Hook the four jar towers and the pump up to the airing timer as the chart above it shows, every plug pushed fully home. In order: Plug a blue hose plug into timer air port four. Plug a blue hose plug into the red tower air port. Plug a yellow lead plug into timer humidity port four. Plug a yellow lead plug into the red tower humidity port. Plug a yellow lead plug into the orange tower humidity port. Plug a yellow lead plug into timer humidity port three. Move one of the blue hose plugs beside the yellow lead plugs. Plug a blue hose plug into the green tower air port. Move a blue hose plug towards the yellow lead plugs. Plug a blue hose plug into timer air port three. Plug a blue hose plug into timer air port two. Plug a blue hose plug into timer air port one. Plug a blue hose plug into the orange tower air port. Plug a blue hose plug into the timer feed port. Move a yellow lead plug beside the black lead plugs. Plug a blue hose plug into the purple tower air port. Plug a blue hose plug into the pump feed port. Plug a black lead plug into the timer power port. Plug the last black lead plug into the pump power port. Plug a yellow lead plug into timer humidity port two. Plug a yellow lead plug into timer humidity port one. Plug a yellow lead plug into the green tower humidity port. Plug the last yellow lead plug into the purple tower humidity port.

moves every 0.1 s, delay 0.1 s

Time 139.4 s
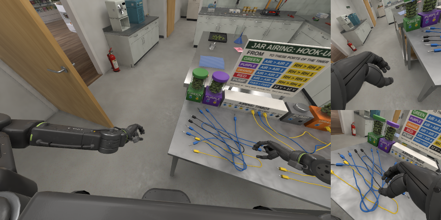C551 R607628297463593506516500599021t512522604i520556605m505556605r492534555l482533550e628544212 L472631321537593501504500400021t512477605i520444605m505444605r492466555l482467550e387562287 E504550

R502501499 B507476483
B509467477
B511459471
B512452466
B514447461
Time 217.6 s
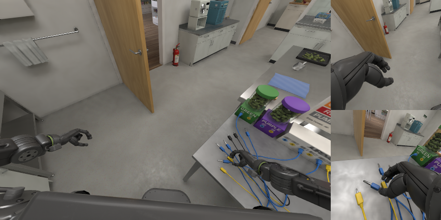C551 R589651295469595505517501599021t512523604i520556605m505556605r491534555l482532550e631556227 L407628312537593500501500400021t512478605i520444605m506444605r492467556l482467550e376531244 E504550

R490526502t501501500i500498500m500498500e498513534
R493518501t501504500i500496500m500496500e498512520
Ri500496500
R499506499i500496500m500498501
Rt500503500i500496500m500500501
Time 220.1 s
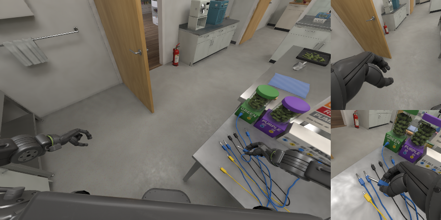C551 R606637303463592514568516572008t512528604i519549605m505549604r492536547l482535543e631552222 L407628312537593500501500400021t512478605i520444605m506444605r492467556l482467550e376531244 E504550

R554486508496545508500
R553489507496545508500
R553492506497545508500
R552495505498545509500
R551499502499545509500
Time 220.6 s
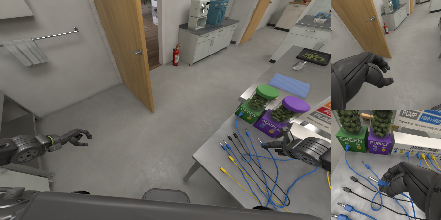C551 R628632307466588531594529520008t512528604i519549605m506549604r492536547l482535543e631551222 L407628312537593500501500400021t512478605i520444605m506444605r492467556l482467550e376531244 E504550

R548503500500545509500
R546508497501545509500
R544513495502545508500
R543518494504545508500
R542523494505544507500
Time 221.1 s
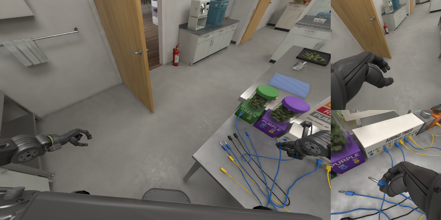C551 R645634307477585548586541469008t512528604i519549605m506549604r492536547l482535543e631552227 L407628312537593500501500400021t512478605i520444605m506444605r492467556l482467550e376531244 E504550

R540534498505538506500
R537544503504529504500
R533543510502518502500
R528533515501509501500
R519518513m499487493
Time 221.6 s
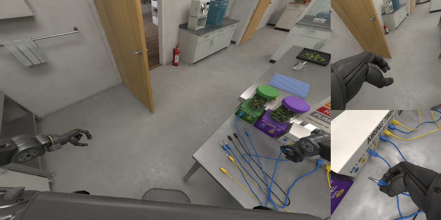C551 R662648308497580559557550435008t512528604i519549605m506549604r492536547l482535543e632557238 L407628312537593500501500400021t512478605i520444605m506444605r492467556l482467550e376531244 E504550

hold
R503502502
Rt502518493i499492497m498490495
R500500499500500499500t502517493
hold
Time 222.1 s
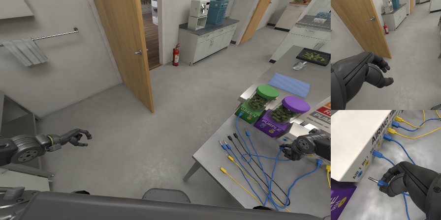C551 R666652311498580560556550434009t512528604i519549605m506549604r492536547l482535543e631560245 L407628312537593500501500400021t512478605i520444605m506444605r492467556l482467550e376531244 E504550

Rm499491495
hold
R499499499
hold
hold
hold
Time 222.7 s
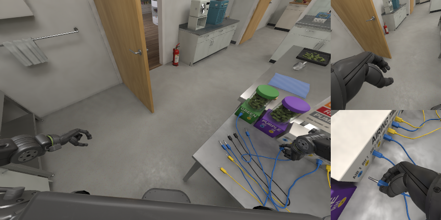C551 R666652311498580559557550434009t513527604i519549605m505549604r492536547l482535543e631560245 L407628312537593500501500400021t512478605i520444605m506444605r492467556l482467550e376531244 E504550

R503499503
R505500506500500501500
R508500508
R508500508
R507499505
R504499503
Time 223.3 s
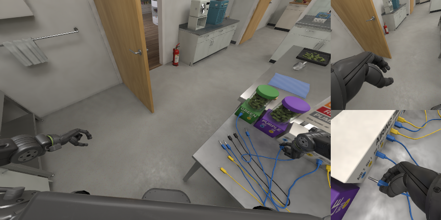C551 R668652313497580559556550434009t512527604i519549605m505549604r492536547l482535543e630561247 L407628312537593500501500400021t512478605i520444605m506444605r492467556l482467550e376531244 E504550

hold
Ri500493498
hold
hold
hold
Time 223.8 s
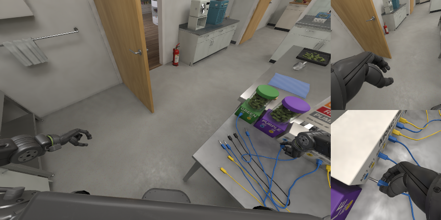C551 R669652314497580559556550434009t513527604i520549605m505549604r492536547l482535543e630562248 L407628312537593500501500400021t512478605i520444605m506444605r492467556l482467550e376531244 E504550

hold
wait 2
R501499501500501500500
R503499503500502500500
R505499505
R507499506
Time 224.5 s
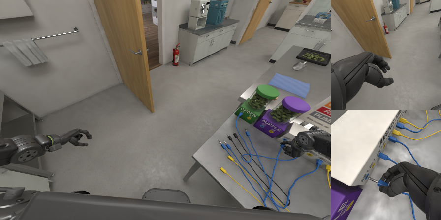C551 R670652315498580559555550434009t513527604i520549605m506549604r492536547l482535543e630562249 L407628312537593500501500400021t512478605i520444605m506444605r492467556l482467550e376531244 E504550

R509499507
R510499507e497502513
hold
hold
Rt503520492i498491496m499489494
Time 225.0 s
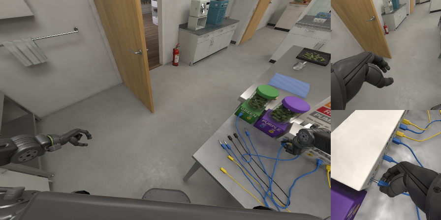C551 R673652317498581559555550433009t512528604i520549605m505549604r492536547l482535543e629563253 L407628312537593500501500400021t512478605i520444605m506444605r492467556l482467550e376530244 E504550

Rt503523491i498490496m499487494
Rt504526489i498489495m499486493
hold
R501499502t505530485i497487494m498484491
R502499504499503500500t507540474i495481491m496479486
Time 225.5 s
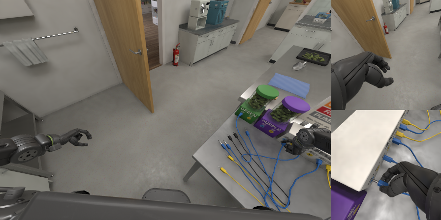C551 R673652317498581559555550433008t512528604i521548605m507549603r492536547l482535543e629563254 L407627312537593500501500400021t512478605i520444605m506444605r492467556l482467550e376530244 E504550

R503499507499505501500t508541473m497478486
R504501507501505499500t508542472i495479490m498477486
R504502505504502496500
R505501503504497496500
R506500502501493499500
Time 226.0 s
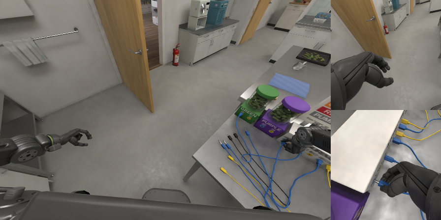C551 R674652319502580560553550431007t511529603i520548605m505549604r492536547l482535543e629564256 L407628312537593500501500400021t512478605i520444605m506444605r492467556l482467550e376530244 E504550

R507498504497495503500
R507496506495499506500
R506497509496504505500t510542471i496479489m499477485
R506499511500508502500
R507501511503506497500t510542471i496477487m499479487
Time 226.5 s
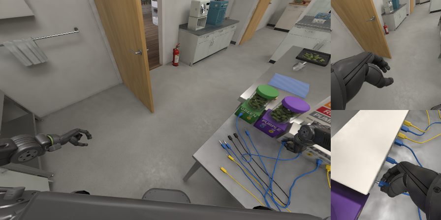C551 R675651319497582556552549430007t509529603i519548605m504549604r492536547l482535543e628565258 L407628312538593500501500400021t512478605i520444605m506444605r492467556l482467550e377530244 E504550

R508502510505503494500
R509502508504497495500
R507501505502494498500
R505499504501496500500
R504499505499500502500
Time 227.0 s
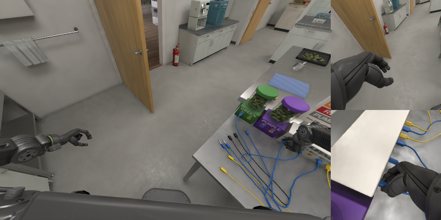C551 R677652321501581559554550432007t509529603i519548605m505549604r492536547l482535543e628566260 L407628313538593500501500400021t512478605i520444605m506444605r492467556l482467550e377530245 E504550

R504499506
hold
hold
hold
hold
R502500502t505524490i499488495m500488495
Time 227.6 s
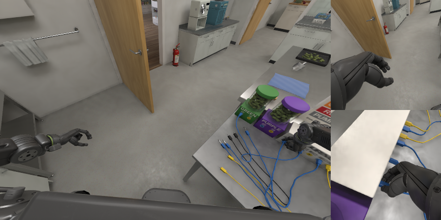C551 R677652321500582558552550430007t509529603i519548605m505549604r492536547l482535543e627566261 L407628313538593501501500400021t512478605i520444605m506444605r492467556l482467550e377530245 E504550

R501500500t500501500i500499500m500499500
R501500500t500499500i500501500m500501500
R501498499t500499500i499502500m499501500
R500489492t500499499i500502499m499502499
R498477483t500498499i500503500m500502499
